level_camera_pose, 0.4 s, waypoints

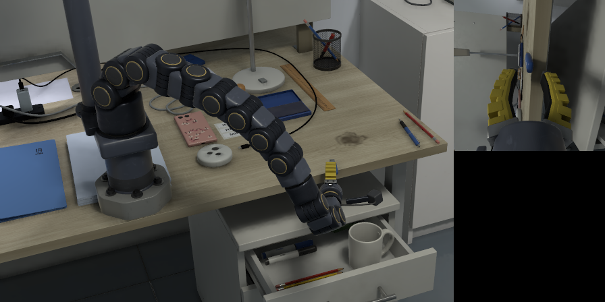R 166 904 1348, 13 9 99, -1 100 -9, 34. Camera 1170, -4 52 85, 100 7 0
R542726587513509599499600491034

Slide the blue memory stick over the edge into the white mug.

R543726592513509599499600491032
